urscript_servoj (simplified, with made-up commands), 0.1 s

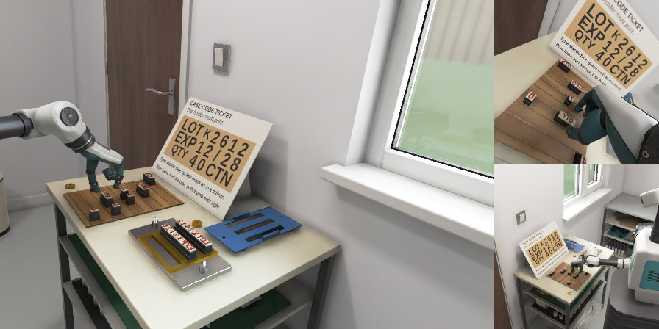R joints -11 25 101 6 -56 30, 395 -392 62, 0 0 -100, 94 -34 0, 20, tips 15 22 125, 15 72 125, 6 43 74, -10 40 66, -21 39 60. Torso joints 461. Base. Camera -184 -1095 458, 85 42 -33, 48 -87 11
servoj([-0.1849, 0.4280, 1.7542, 0.1081, -0.9738, 0.5223])
rq_move(201)
set_thumb([0.015, 0.022, 0.125])
set_index([0.015, 0.072, 0.125])
set_middle([0.006, 0.043, 0.074])
set_ring([-0.010, 0.040, 0.066])
set_little([-0.021, 0.039, 0.060])
set_torso([0.461])
set_base([0.000, 0.000, 0.0000])

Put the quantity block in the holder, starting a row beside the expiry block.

servoj([-0.1831, 0.4155, 1.7433, 0.1010, -0.9645, 0.5167])
rq_move(200)
set_middle([0.006, 0.044, 0.074])
set_ring([-0.010, 0.040, 0.065])
set_little([-0.021, 0.039, 0.059])
set_base([0.000, 0.000, -0.0001])
